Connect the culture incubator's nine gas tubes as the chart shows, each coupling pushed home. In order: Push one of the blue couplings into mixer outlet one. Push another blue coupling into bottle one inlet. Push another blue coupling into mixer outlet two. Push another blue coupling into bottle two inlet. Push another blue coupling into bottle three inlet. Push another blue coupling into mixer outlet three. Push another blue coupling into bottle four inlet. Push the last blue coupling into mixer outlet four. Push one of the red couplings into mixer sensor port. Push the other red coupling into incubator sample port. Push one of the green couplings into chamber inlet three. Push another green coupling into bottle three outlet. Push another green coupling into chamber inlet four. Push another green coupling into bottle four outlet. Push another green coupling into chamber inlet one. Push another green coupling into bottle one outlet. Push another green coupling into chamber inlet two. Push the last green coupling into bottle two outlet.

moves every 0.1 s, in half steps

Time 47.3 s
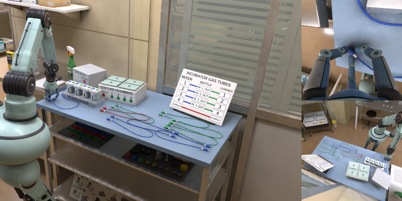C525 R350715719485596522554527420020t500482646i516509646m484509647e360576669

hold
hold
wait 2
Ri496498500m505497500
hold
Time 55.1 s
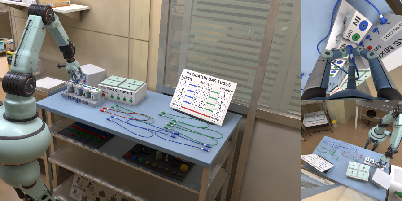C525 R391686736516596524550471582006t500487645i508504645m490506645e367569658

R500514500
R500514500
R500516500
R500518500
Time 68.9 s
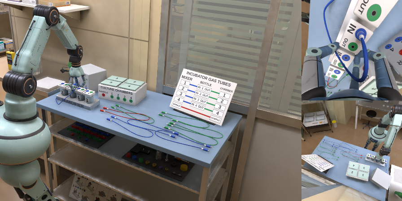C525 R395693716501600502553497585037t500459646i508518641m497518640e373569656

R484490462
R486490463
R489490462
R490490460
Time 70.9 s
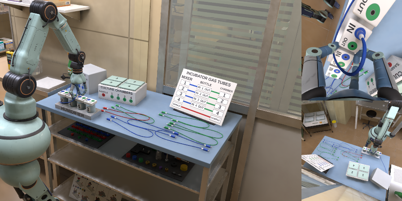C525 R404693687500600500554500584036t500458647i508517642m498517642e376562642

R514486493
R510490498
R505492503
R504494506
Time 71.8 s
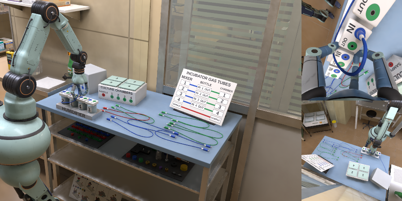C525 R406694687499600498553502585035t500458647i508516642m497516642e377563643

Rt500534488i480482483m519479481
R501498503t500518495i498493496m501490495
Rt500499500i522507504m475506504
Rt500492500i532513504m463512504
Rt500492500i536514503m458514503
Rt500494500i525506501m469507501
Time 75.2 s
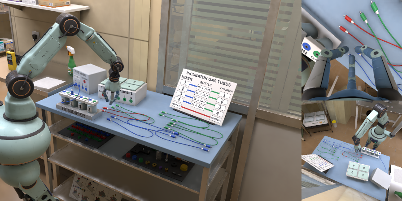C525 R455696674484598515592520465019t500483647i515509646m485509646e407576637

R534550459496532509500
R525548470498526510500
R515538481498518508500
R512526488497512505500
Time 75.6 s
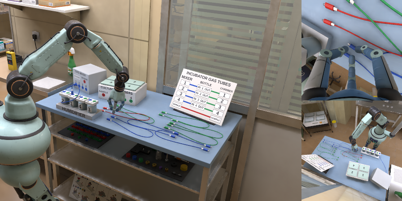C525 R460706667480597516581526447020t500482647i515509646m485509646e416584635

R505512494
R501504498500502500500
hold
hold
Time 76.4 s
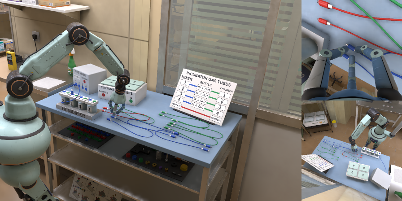C525 R461709667479597516580526446020t500482647i515509646m485509646e417586635

R497512501497498501500
R499510502
R499510502500498500500
R497512501500496500500
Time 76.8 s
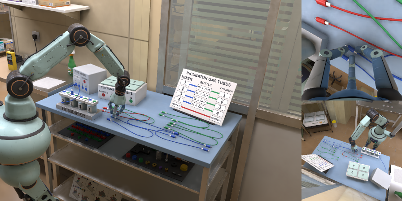C525 R460711667479597515581526447020t500482647i515509646m485509646e418588636

R497510501
R500506500
R500506500
R500508500
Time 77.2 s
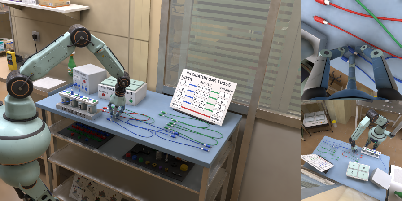C525 R460713667479597514581526447020t500482647i515509646m485509646e419589637

R500508500
R500506500
R500506500
R500500500
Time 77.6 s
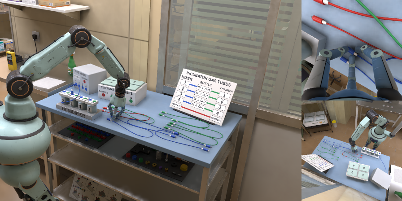C525 R460714667479597515581526447020t500482646i515509646m485509646e420590637

hold
hold
hold
hold
hold
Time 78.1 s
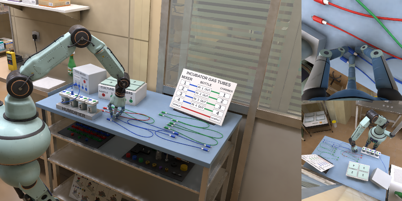C525 R460714667479597514581526447020t500482647i515509646m485509646e419589637

R500504500
R500508500
hold
hold
R497506501
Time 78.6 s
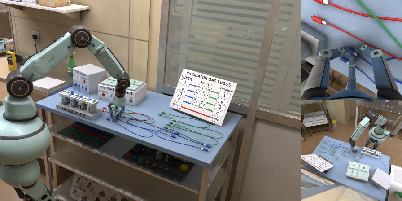C525 R460714667478597515581526447020t500482646i515509646m485509646e420590637

R497506503
R495506502498500499500
R495506502
hold
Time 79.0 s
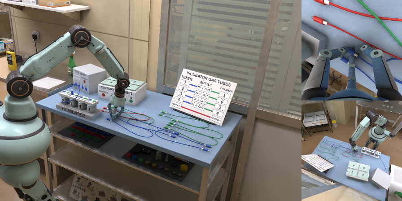C525 R459714667478597514581526447019t500483646i515509646m485509646e419589637

R499506502
Rm499499500
Rt500498502m499499501
hold
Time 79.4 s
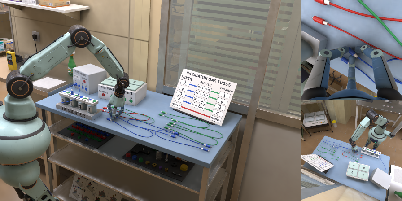C525 R459714667479597514581526447019t500483646i515509646m484509646e419589637

hold
R499506502m501500500
hold
hold
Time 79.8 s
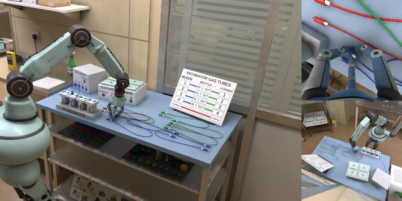C525 R459714668478597514581526447020t500481647i515509646m484509647e419589637

Rt500502499i496498500m505497499
hold
Ri496498500m505497499
Rt500501500i496497500m500501500
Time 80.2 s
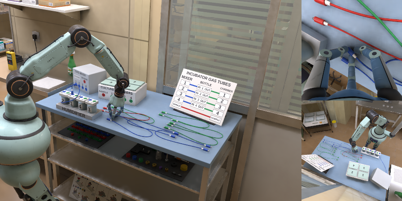C525 R459714668478597514581526447016t500481647i512507646m487507647e419589637

Ri496497500
Ri498499500
Rt500506497i494496496m510494495
Ri494497496
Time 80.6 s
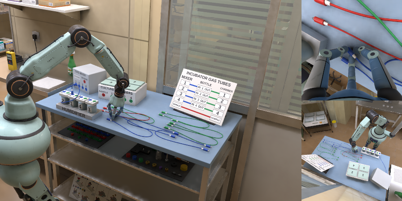C525 R459714668478597514581526447015t500482647i510506647m487508647e419589637

Rm509494496
R500496500t500506498i493497496m508495496
R500486500t500507497i492496495m509494495
R502472501t500508497i491496494m510494494
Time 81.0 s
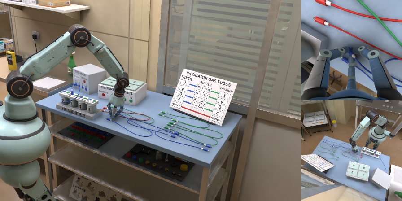C525 R459713668479597514581526447011t500484645i510505646m488506646e419589637

R502462501i490496495m511494494
R500472500t500507497i489496494m512493493
Rt500508497i488495494m513493493
Rt500509496i487495493m514492492
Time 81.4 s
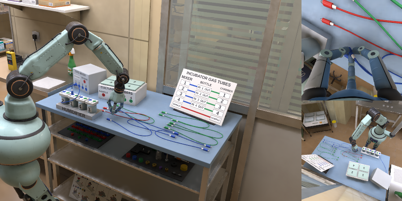C525 R459708668479597514581525447010t500485645i510505645m488506646e416585636

Ri486494492m516492491
Rt500510495i485494491m517491490
R499496502500502500500t500511495i484493491
R496484509501506498500i483493490m518491489
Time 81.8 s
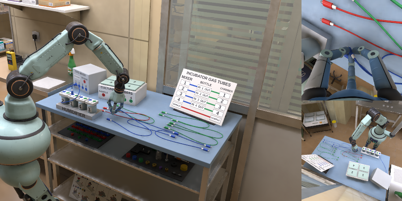C525 R459708668479597514581525447009t500485645i509505645m489506646e416585636

R490472517503510497500t500512494i482493489m519490488
R483460527503516497500t500513494i481492488m520489487
R476452537503522497500t500513493i480492487m521489486
R467450553506526496500t500514492i479491486m522488485
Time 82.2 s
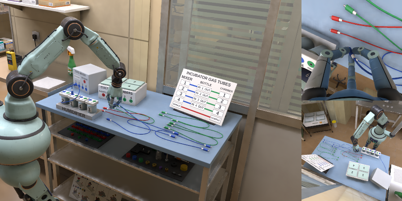C525 R456700674483597519574525438009t500486645i509505645m489506646e410579636

R458454569509528495500t500515492i478491485m523488484
R447462577509530495500i477490484m524487483
R443474582510532498500t500516491i476490483m525487482
R441484581510530498500
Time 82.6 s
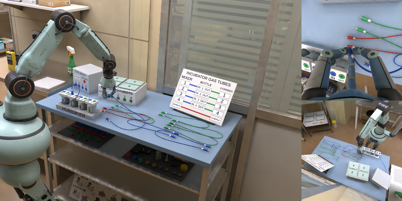C525 R445691690491596528559527424008t500486645i509505645m489506646e398571639

R439490580511528496500
R432494581511528496500
R433498579512528499500
R431500578512530499500
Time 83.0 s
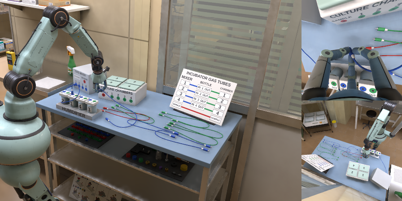C525 R431690708501593536543532415008t500486645i509505645m489506646e389568644

R431502574512528497500i475490483m526487481
R426504576515528496500
R425504571515528496500
R424504571515530496500
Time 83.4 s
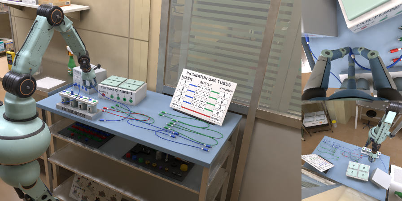C525 R415691724512589544524540412008t500486645i509505645m489506646e380568650

R422506570515530496500
R419508571518530495500
R421508567520532496500
R419510566525534494500
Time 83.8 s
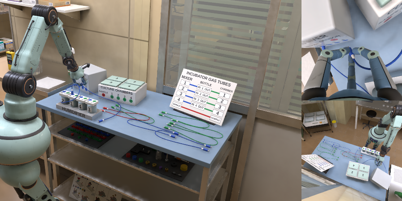C525 R399693739526583550505551414008t500486645i509505645m489506646e370570659

R425514562526532492500
R431520559526532492500
R440526549527532490500
R452534537527532490500i475491483m527487481
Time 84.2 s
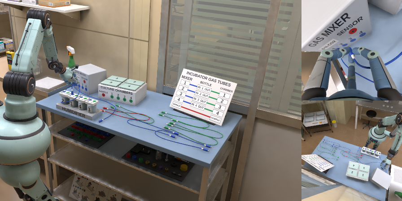C525 R384697752544570556488567426008t500486645i509505645m489506646e358579672

R463536527525528489500
R475536521522524490500
R484534515519522491500
R491528511517518492500
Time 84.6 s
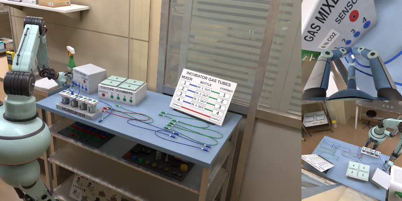C525 R379704757559557557480579442008t500487645i509505645m489506646e349591682

R494522508513514495500
R497516505509510495500t500517490i477486483m525486482
R500510504506506496500
R501504503
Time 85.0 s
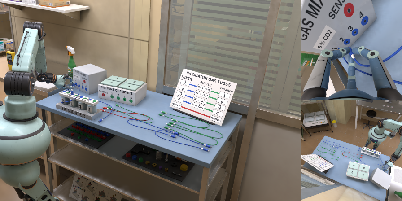C525 R378707758565551556478583450008t500486645i509504645m489506645e345597687

R500502500
hold
hold
hold
R505502504500502500500
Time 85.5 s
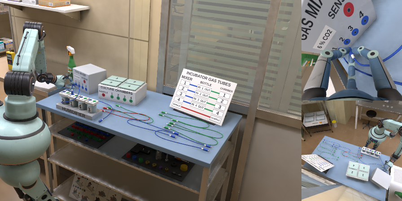C525 R378708758566551556478584450008t500486645i509504645m489505645e345598687

R508504506
R508506506
R507504508500502500500
R509504509
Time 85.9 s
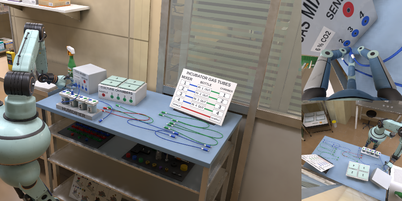C525 R380709760566551555477584450008t500486645i509504645m490505645e346599688

R510504507
R508504506501502498500
R507502508
R507502508
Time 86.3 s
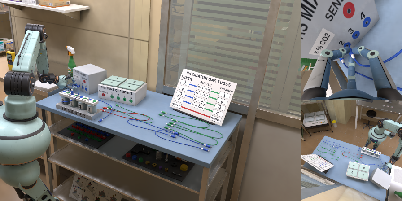C525 R382709761567550554477584451008t500486645i509504645m490506645e347601688

R507500508
R506500507
R506502505
R506502505
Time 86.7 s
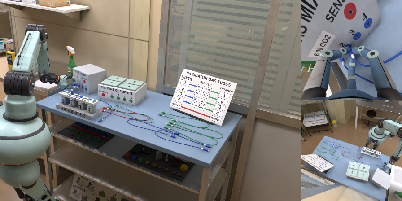C525 R383709762567550555477584451007t500487645i509504645m490506645e348601689

R506502507
R507504508
R509506509
R511506509
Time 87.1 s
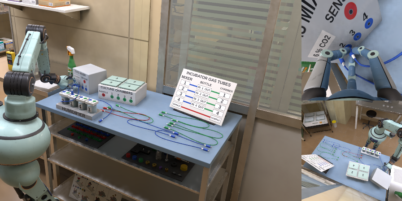C525 R383710763567550555478584451007t500487644i509505645m490507645e348602689

R513506510
R514506513
R514506513
R514506513
